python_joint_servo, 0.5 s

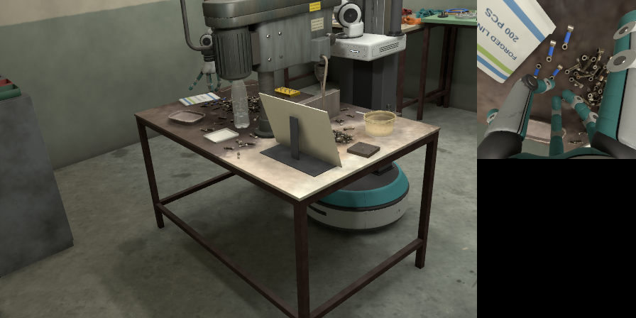R joints 38 64 58 0 57 -111, 608 -433 90, 0 0 -100, 30 95 0, 21, tips 0 -19 146, 113 -37 129, 11 15 147, -11 15 147, -111 -36 131. Torso joints 659. Base. Camera 1808 1488 728, -51 -75 -42, -80 60 -9
arm.servo_j([0.670, 1.117, 1.020, -0.001, 1.002, -1.930])
arm.gripper.move(0.021)
arm.move_thumb(0.000, -0.019, 0.146)
arm.move_index(0.113, -0.037, 0.129)
arm.move_middle(0.011, 0.015, 0.147)
arm.move_ring(-0.011, 0.015, 0.147)
arm.move_little(-0.111, -0.036, 0.131)
torso.move(0.659)
base.move(0.000, 0.000, 0.000)

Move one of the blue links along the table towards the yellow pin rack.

arm.servo_j([0.660, 1.259, 0.875, -0.001, 1.005, -1.921])
arm.move_thumb(0.000, -0.018, 0.147)
arm.move_index(0.112, -0.037, 0.129)
arm.move_little(-0.112, -0.037, 0.129)
